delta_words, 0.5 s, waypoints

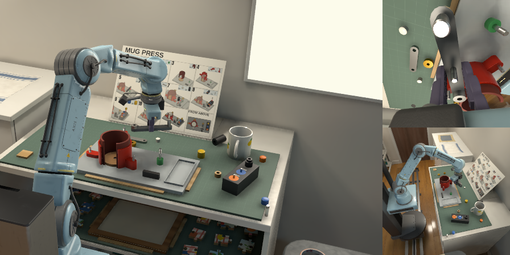R -98 778 1505, -2 100 -1, 23 0 -97, 21. Base. Camera 1762, 2 46 89, 100 -5 0

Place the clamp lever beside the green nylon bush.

R right 12 near 47 cw 39 close 21
